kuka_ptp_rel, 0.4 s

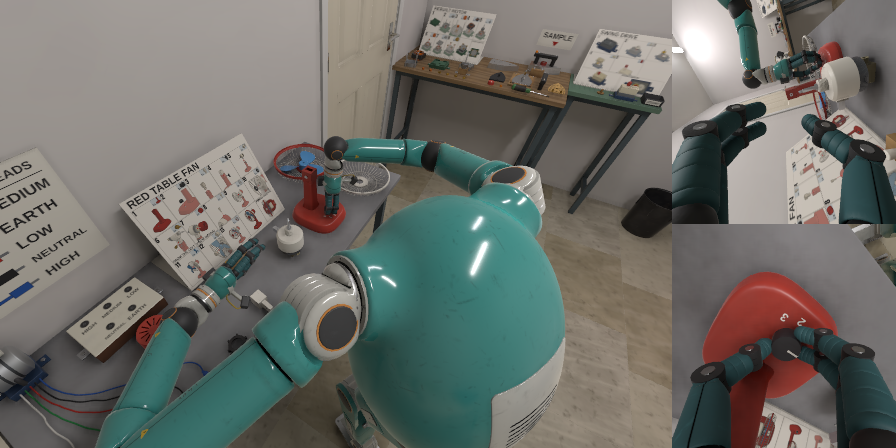R joints 83 38 -58 89 -110 91 85, 523 -58 60, 5 6 -100, -94 34 -3, 21, tips 0 -19 145, 12 18 146, -12 20 147. L joints -14 74 4 120 -4 41 41, 362 252 177, 46 -89 0, 31 16 -94, 36, tips 0 27 145, 12 -26 146, -12 -26 147. Torso joints 433. Base. Camera -169 351 796, 59 -38 -71, -52 -86 2

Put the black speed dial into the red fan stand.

R: PTP_REL {A1 -0.20, A2 0.17, A3 -0.03, A4 0.31, A5 -0.07, A6 -0.08, A7 0.10}
R: GRIP(6.4)
R: SET_thumb({thumb_x 0.0, thumb_y 1.0, thumb_z 0.0})
R: SET_index({index_x 0.0, index_y -1.0, index_z 0.0})
R: SET_middle({middle_x 0.0, middle_y -1.0, middle_z 0.0})
L: PTP_REL {A1 -0.09, A2 -0.01, A3 0.06, A4 0.05, A5 0.00, A6 0.00, A7 -0.03}
L: GRIP(35.9)
